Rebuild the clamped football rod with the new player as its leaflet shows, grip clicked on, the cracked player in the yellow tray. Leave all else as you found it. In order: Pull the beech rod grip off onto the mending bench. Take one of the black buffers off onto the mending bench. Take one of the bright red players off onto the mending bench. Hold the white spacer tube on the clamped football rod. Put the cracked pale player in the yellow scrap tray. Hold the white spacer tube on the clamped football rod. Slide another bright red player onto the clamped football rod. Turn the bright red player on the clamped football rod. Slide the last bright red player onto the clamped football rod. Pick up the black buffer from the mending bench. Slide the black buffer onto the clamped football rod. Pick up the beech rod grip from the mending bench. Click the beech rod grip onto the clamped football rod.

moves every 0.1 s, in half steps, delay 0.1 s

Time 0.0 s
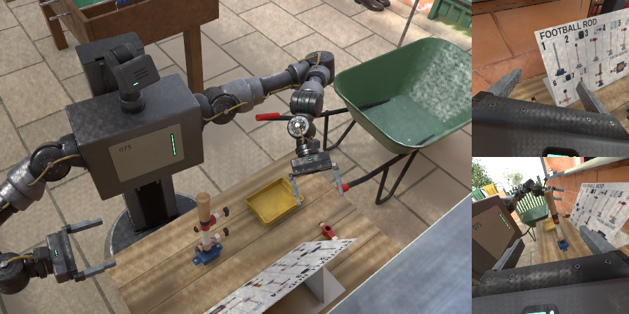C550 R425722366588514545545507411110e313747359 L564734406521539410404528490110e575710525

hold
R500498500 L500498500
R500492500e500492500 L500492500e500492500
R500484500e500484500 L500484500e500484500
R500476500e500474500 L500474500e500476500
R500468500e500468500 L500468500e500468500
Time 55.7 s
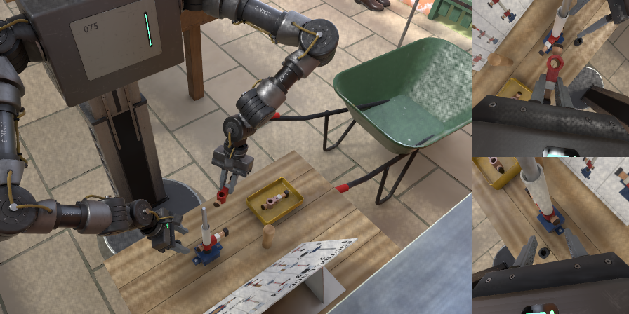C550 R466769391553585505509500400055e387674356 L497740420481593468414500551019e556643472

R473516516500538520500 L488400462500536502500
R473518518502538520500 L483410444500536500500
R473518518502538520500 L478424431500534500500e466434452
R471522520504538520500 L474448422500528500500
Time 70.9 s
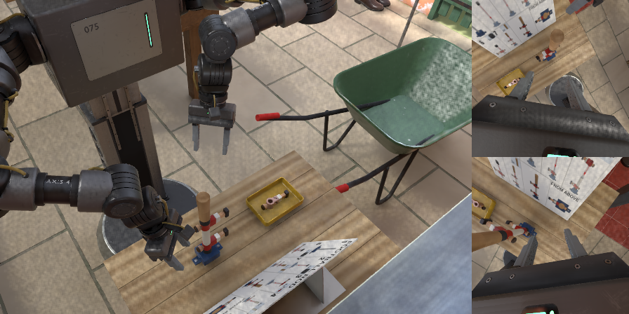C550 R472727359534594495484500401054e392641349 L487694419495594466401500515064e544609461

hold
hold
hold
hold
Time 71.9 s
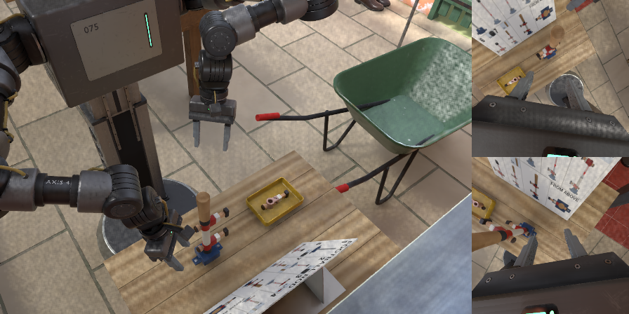C550 R472727358534594495484500401054e392641349 L487694420495594466401500515064e545609461

done
